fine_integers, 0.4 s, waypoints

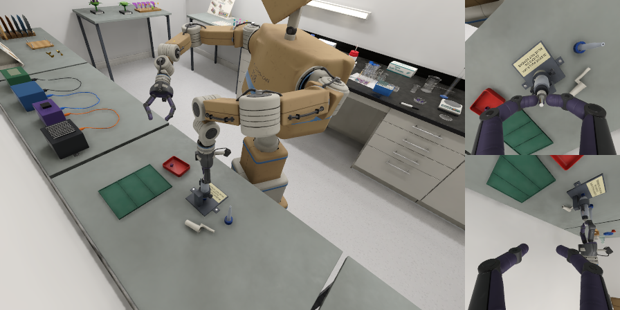R 503 -43 279, 26 83 -50, -95 30 0, 46, tips 0 -32 146, 0 31 146. L 380 199 146, 0 0 -100, 12 99 0, 10, tips 0 13 128, 0 -14 128. Base. Camera 541 752 808, -31 -66 -68, -93 35 9
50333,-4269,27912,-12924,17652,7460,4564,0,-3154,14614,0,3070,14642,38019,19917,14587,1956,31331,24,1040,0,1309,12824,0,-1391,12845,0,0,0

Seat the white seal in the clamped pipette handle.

50327,-4296,27887,-12920,17656,7470,4578,0,-3130,14555,0,3012,14651,38022,19834,14059,1962,31344,30,0,0,462,12418,0,-6,12214,3,-10,-3
